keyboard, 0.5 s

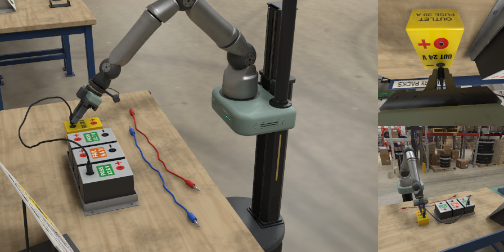R -410 885 1743, -59 76 -27, 42 0 -91, 16. Base. Camera 1824, 0 46 89, 100 0 0

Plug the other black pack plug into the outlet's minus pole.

> a1 f2 x16
